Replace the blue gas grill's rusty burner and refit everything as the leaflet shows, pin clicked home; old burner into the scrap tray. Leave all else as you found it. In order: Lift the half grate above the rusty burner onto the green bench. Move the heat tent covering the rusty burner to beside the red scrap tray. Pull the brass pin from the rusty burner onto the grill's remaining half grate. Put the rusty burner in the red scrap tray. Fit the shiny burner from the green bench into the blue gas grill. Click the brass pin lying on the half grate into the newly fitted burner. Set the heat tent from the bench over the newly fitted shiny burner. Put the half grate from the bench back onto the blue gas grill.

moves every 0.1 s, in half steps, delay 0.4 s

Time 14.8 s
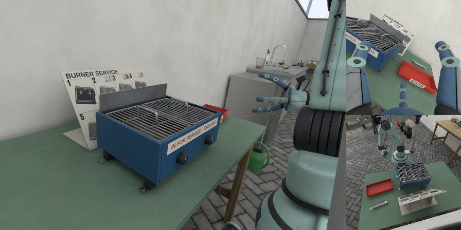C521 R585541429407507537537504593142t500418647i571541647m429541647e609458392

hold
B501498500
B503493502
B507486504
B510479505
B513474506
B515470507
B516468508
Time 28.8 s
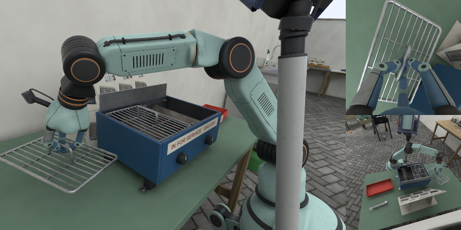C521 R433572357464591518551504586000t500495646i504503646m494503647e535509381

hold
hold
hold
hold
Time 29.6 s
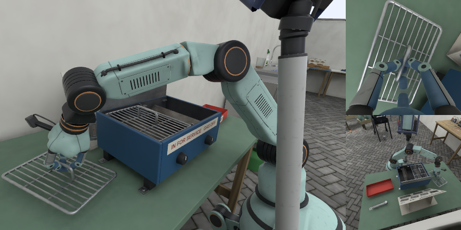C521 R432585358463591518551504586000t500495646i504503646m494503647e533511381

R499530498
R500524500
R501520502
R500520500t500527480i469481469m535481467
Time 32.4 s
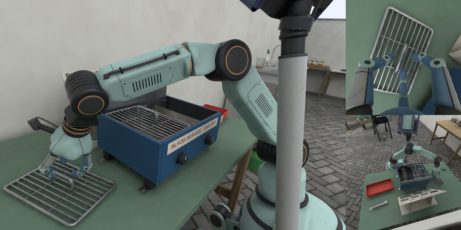C521 R435581357463591518550503586059t500461647i532518647m468518647e535509382

R535430542512444475500
R534440545512442475500
R534452545511442476500
R534460545509440477500
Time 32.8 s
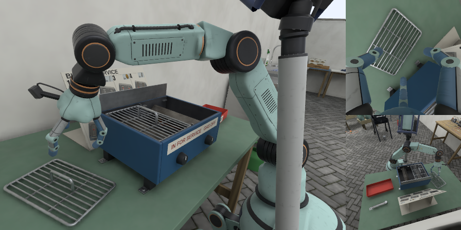C521 R441563361469594515528494596099t500442647i550529647m450529647e540505384

R536466548507438478500
R536470548507440481500
R539474549505438482500
R542476549503438483500
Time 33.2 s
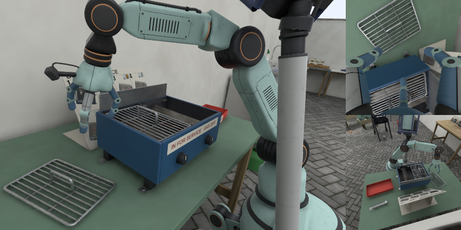C521 R449550371479597512482484597100t500442647i550529647m450529647e543502389

R543482548505438485500
R545486547503438486500
R547488550503438486500
R550490554501436487500
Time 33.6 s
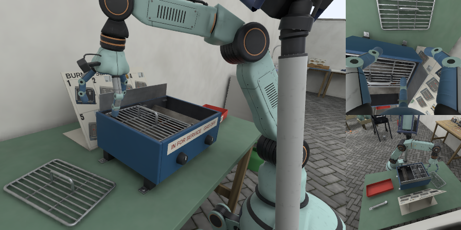C521 R459543383488599507433486573100t500442647i550529647m450529647e550498396

R551494553500436488500
R554498553500436488500
R558502553499436491500
R562508555498436494500
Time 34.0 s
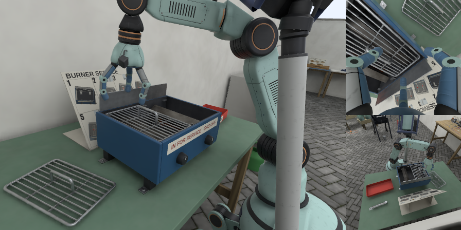C521 R468541392493600505408492538100t500442647i550529647m450529647e556495400

R564512558498436494500
R568518560498436494500
R571526561499438496500
R574536559499440496500
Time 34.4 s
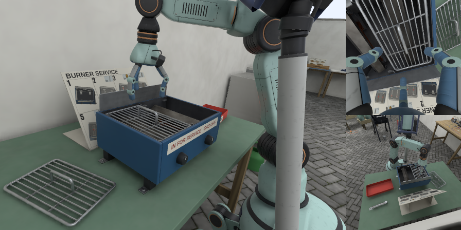C521 R482541405497600501401498484100t500442647i550529647m450529647e570490405

R571548554499446498500
R561556546499456498500
R541554530502470499500
R520544516502486499500
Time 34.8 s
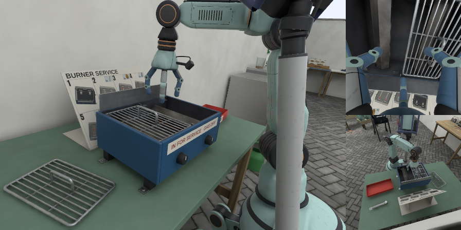C521 R496546417499600499417499445100t500442647i550529647m450529647e580487406

R506526506
R501508502500498500500
hold
hold
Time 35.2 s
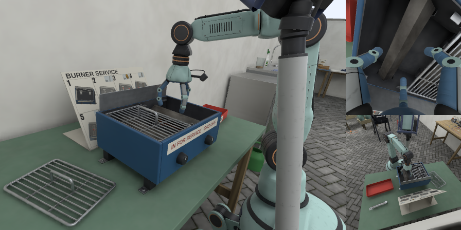C521 R507559426500600499436499423100t500442647i550529647m450529647e590485403

hold
R499516498
R499532498t500502500i499500500
R499538498502500499500t500507500i494496500m506497500
R500536500t500502500i498499500m502499500
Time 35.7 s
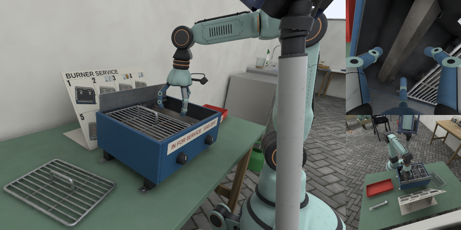C521 R508560426499600499437499423100t500442647i550529647m450529647e590485403

R500530500t500506500i492496500m507496500
R500524500t500498500i501501500m499500500
R500514500
hold
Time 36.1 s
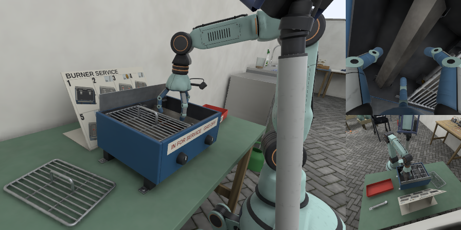C521 R507566426500600499437499423094t500446647i548528647m452528647e588486403

hold
Rt500505500i496497500m504498500
Rt500505500
hold
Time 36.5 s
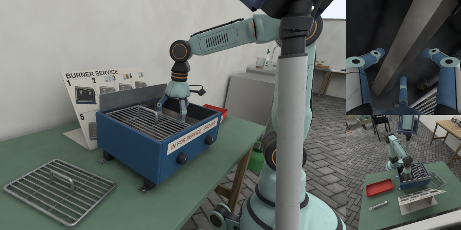C521 R507571426500600499437500423093t500445647i547527647m453527647e588486404

Rt500504500i496497500m504498500
Rt500504500i496498500m504498500
Rt500504500i496498500m504498500
Rt500505500i496498500m504498500
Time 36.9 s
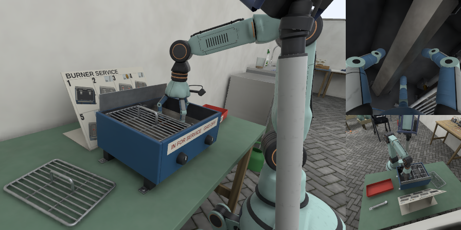C521 R507571426500600499437500423086t500449647i544525647m456526647e588486403

Rt500500499i496498500m504497500
Rt500499500i496497500m504497500
Ri501500500m504497500
Ri501500500m504497500
Rm505497500
hold
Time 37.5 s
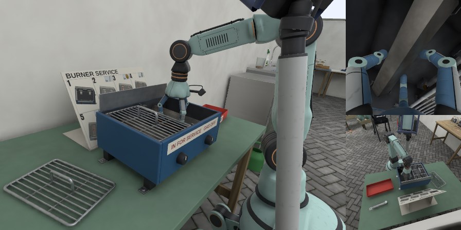C521 R507571426500600499437499423076t500452647i539523647m461523647e588486403

Rm505497500
Rm505496500
Rt500505499i495497499m505496498
Rt500512498i486492497m512491496
Rt500519496i479488494m518487492
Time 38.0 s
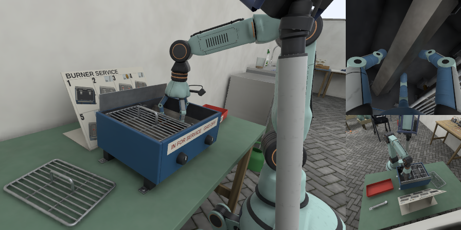C521 R507571426500600499437500423073t500451647i539522647m466521647e588486403

Rt500519496m517487493
Rt500523496i488488496m514485494
Rt500522496i495488498m508484496
Rt500521496i497487498m506484496
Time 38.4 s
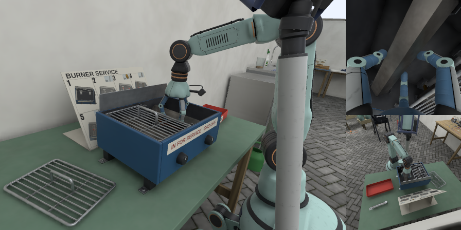C521 R507571426500600499437499423064t500452646i532520645m472520646e588486403

Ri490489496m512487494
R500496500
R500482500
R500464500i492489496m509486495
R500446500
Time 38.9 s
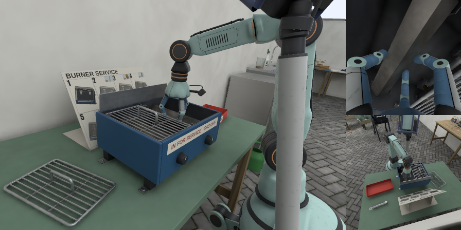C521 R507571426500600499437500423055t500453646i524519644m479519644e588486403

R500432500i494489496m506486496
R500426500
R502426499
R508434495
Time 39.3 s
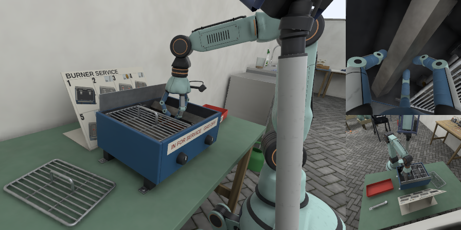C521 R507565426500600499437499423052t500453646i521519644m482519644e589486403

R520442494499502498500i495488496m506485495
R533464510499506498500
R542488532499508498500
R555504555496512498500m505484496
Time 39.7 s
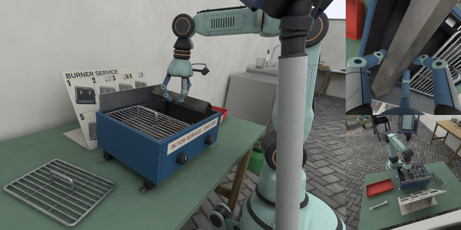C521 R508549426500600499437499423052t500453646i521519644m482519644e591485403

R562512569495518496500
R568518578497522495500i496487497
R565522577499524496500
R566528579499530496500
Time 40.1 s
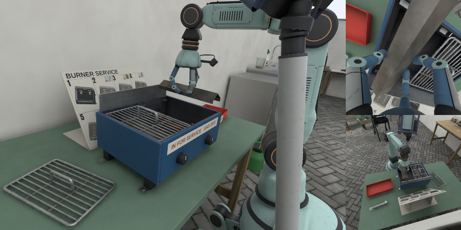C521 R517544431500600497432498427052t500452646i521518644m482519644e596485399

R563532578498532494500m505483495
R561536575498534494500
R557536568501536494500
R553536559504536495500
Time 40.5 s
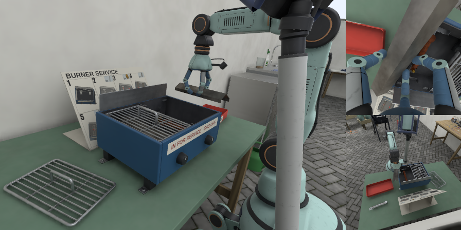C521 R530548446502600495421498438052t500452647i521518644m482518644e595484394

R550538551504536495500i497487497m505483495
R549538542502536496500
R550540536502538496500
R553540530502538496500
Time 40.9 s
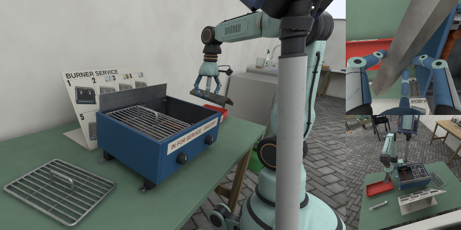C521 R543556462503600492408499461052t500452647i521518644m481518644e588485394

R553540523505536497500
R556542516506536498500i498487497m504484495
R559544509504536499500
R567548504504536499500
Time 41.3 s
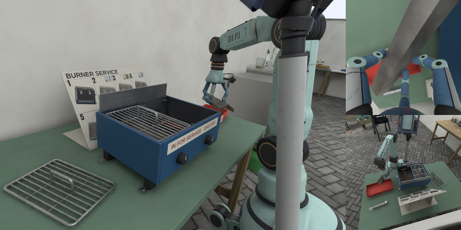C521 R553564471503600492401502488052t500451647i521517644m481517644e584486397

R569550500506534498500m503483496
R573556495506534498500
R570558490504528499500
R552552492503518501500
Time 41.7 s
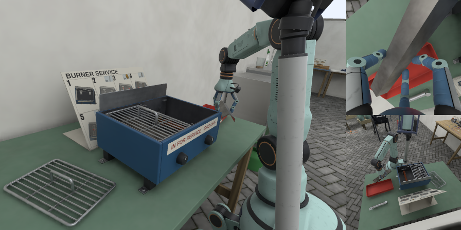C521 R568576475501600495402502520052t500451647i521517644m481517644e582486397

R528540496502510499500
R512522497i499487498m502484496
R503506498
hold
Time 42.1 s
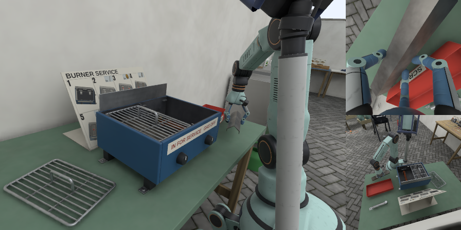C521 R581587474499600498408500539052t500451647i521517644m481517644e581486397

hold
R498512501
R497524502
R497524502
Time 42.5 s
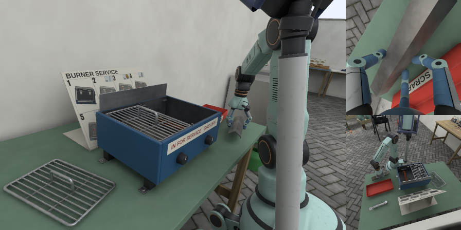C521 R584592473500600498409500542052t500451647i521517644m481517644e580486399

R497518499
R499516498i500487497m501483496
R500514500t500517497i497494498m503490497
R498508501t500506499i500497499m501496499
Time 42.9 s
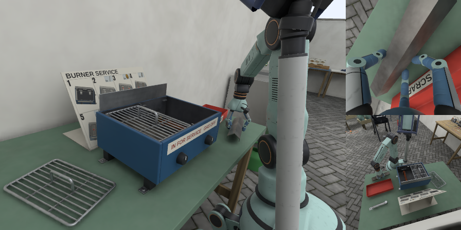C521 R584596474500600498409501542052t500451647i521517644m481517644e580487402

Rt500499500i501501500m499501500
R500498500t500497500i503501500m497501500
Rt500496500i505502500m495502500
Rt500484500i526512502m472512502
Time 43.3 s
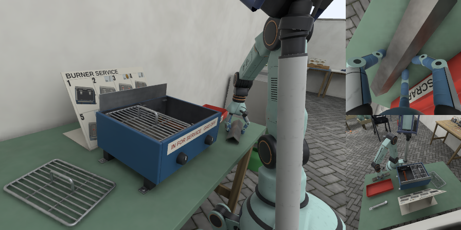C521 R583599474500600498409501542052t500451647i521517644m481517644e580487404

Rt500486500i527511502m468513501
Rt500494500i520508502m477509502
Rt500505500i508502500m491502500
Rt500509500
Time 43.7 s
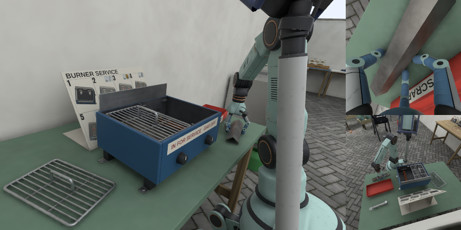C521 R583599474500600498409501542061t500446647i525519644m477519644e580487404

hold
hold
R500484500
R500464500t500504500i495497500m505497500
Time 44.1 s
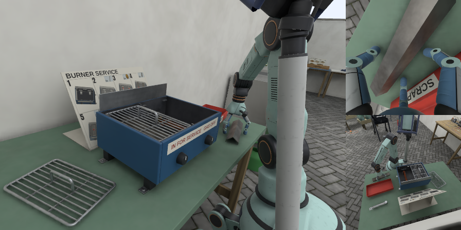C521 R583599474500600498409501542100t500439647i548529647m451529646e580487404

R500448500t500510500i490494500m511494500
R494442499500498500500t500510500i490494500m511494500
R474450500497496499500t500508500i490494500m511494500
R451464499494492499500t500511500i490494500m510494500
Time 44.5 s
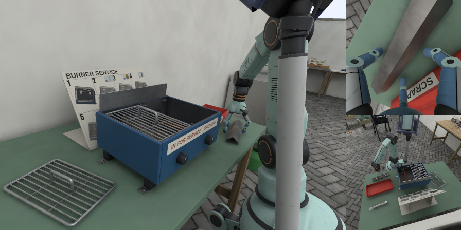C521 R583596474500600498409501542097t500443647i548528646m451529646e580487403

R434468498493488500500t500511500i490494500m510494500
R427464495492486503500t500512500i490494500m510494500
R426464493492486503500t500513500i490494500m510494500
R424462490495486503500t500513500i490494500m510494500
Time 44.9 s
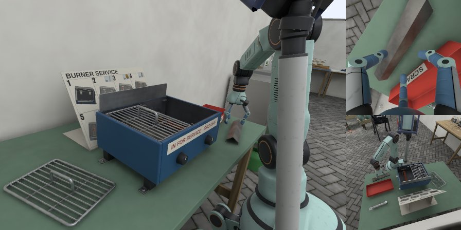C521 R579585473500600497408501539072t500454647i537522647m463522646e581486397

R426460486496484505500t500513500i490494500m510494500
R430456484497484507500t500503499i496498499m504498499
R431456483498484508500t500508497i490494496m510494496
R430454481501482509500t500502499i498499499m502499499
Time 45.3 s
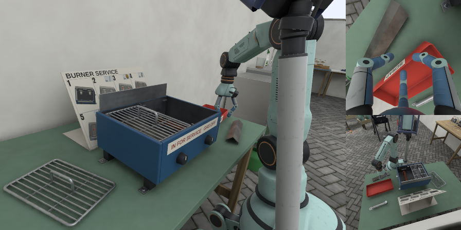C521 R564577472501600492404503529043t500470647i525515647m475515647e582486397

R435456478502482511500t500508498i491495497m508495497
R435456473503482512500t500511496i487493494m513493494
R435458471508482512500t500499501i501500501m499500501
R435458466510480512500t500503499i496498499m504498499
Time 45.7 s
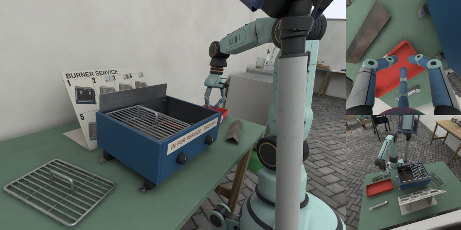C521 R548567468498600491401499517022t500480645i516509645m484509645e584486397

R436462461512480514500t500494504i508505505m492504505
R438468460514480515500
R434478455518478517500t500496502i506503503
R433488453523478516500
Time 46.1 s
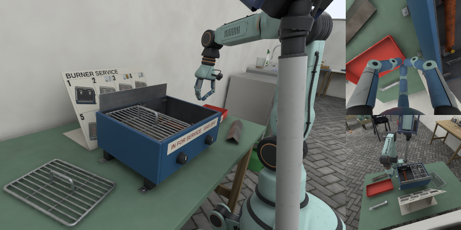C521 R533557462491599495400491502008t500486644i509506643m490506643e588485395

R436502453525482517500
R438516452525482517500
R440530456524484515500
R440544460523486513500
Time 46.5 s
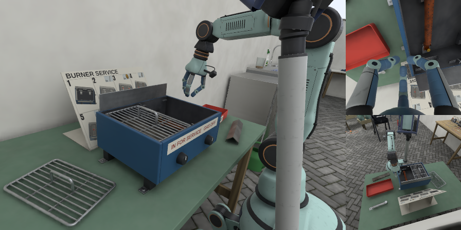C521 R517551451479598508403481482019t500482647i515509646m485509646e597484392

R445556471522488512500
R453562483517492511500
R464558493510496508500
R477546498505498504500
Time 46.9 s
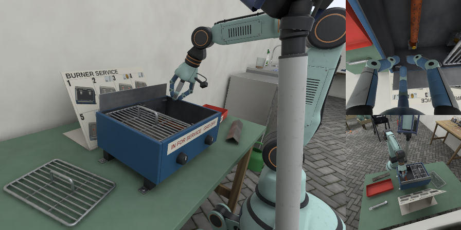C521 R503557442468592523409476468020t500482646i516509647m484509647e603485397

R489526502503498501500
R497510502
hold
hold
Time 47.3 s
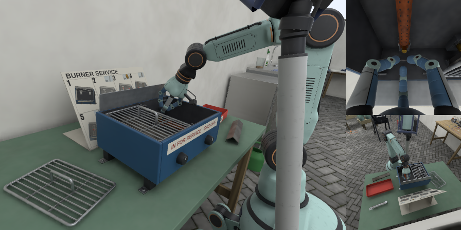C521 R495567440462588530411475462020t500482646i516509647m484509647e599485400

hold
R494516506
R489532512
R489538509
R495534503
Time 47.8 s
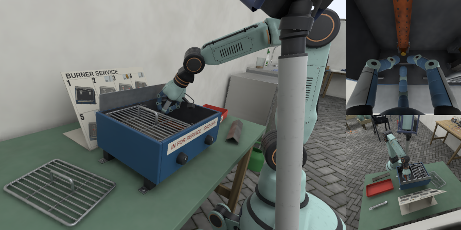C521 R495569440462588530411475461020t500482646i516509647m484509647e597485401

R498524501498500501500
R500518500
R500510500500500500500
Rm499501500
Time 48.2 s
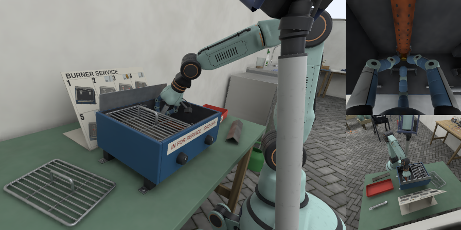C521 R493576442462588530411475462020t500482646i516509647m484509647e592485402

R501504502t500498501
Rt500499501m501500500
Rt500503499i496497498m506497498
Rt500507497i491493495m512493495
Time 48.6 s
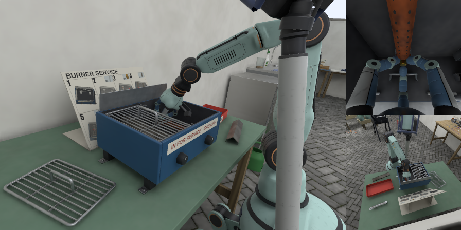C521 R493578442462588529411474462018t500483646i514509646m485509646e591485402

Rt500507497i491494495
Rt500505498i493495497m508495496
Rt500511494i485491491m516491490
Rt500520488i474485481m527485480
Rt500524484i470482475m531482474
Rt500522487i473484478m529484477
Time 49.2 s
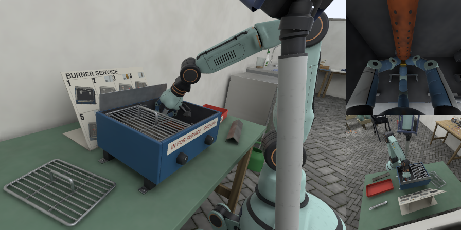C521 R493579442462588530411474462012t500486645i512508645m487507646e591485402

Rt500516491i479487485m522488484
hold
hold
R500492500m523488484
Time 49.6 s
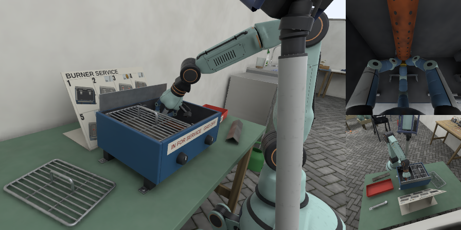C521 R493579442462588529411475462010t500487644i511507644m488506645e591485402

R500486500
R500480500t500517490i477486483m524487483
R500472500t500520488i473485480m526486480
R500460500t500523486i471484476m529484476
R502452499498502501500t500524484i469483474m530484474
R503450493488510508500t500519489i475486481m525487481
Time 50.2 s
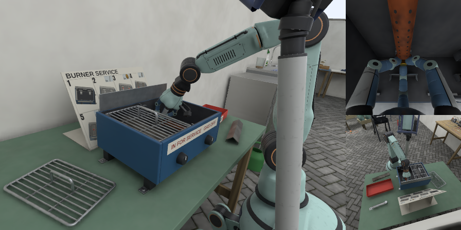C521 R493578442463588529411475462011t500487645i512507645m489506645e591485402

R505454485477518515500t500515492i478487485m522488485
R506462480467528519500
R506470477458532520500i478487484
R507472474454534521500t500517490i476487483m523488483
